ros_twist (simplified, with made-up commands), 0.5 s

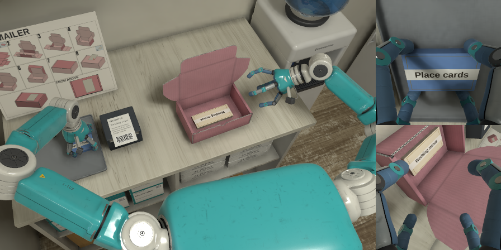R 473 -179 1015, 19 78 -59, 79 24 56, 92, tips 0 -53 123, 53 0 123, 0 53 123, -53 0 123. L 469 436 876, 1 0 -100, -81 59 -1, 77, tips 0 47 123, 46 0 123, 0 -43 123, -43 0 123. Base. Camera -142 220 1901, 51 -13 -85, -22 -98 2

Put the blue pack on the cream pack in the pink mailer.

right_twist: {linear: {x: 0.000, y: 0.000, z: 0.000}, angular: {x: 0.00, y: 0.00, z: 0.00}}
right_gripper: {position: 0.092}
right_thumb: {thumb_x: 0.000, thumb_y: 0.000, thumb_z: 0.000}
right_index: {index_x: 0.000, index_y: 0.000, index_z: 0.000}
right_middle: {middle_x: 0.000, middle_y: 0.000, middle_z: 0.000}
right_ring: {ring_x: 0.000, ring_y: 0.000, ring_z: 0.000}
left_twist: {linear: {x: -0.002, y: -0.034, z: 0.135}, angular: {x: 0.00, y: 0.00, z: 0.00}}
left_gripper: {position: 0.062}
left_thumb: {thumb_x: 0.000, thumb_y: 0.000, thumb_z: 0.000}
left_index: {index_x: -0.002, index_y: 0.002, index_z: -0.001}
left_middle: {middle_x: 0.002, middle_y: 0.001, middle_z: 0.001}
left_ring: {ring_x: -0.002, ring_y: 0.002, ring_z: 0.001}
cmd_vel: {linear: {x: 0.000, y: 0.000}, angular: {z: 0.000}}
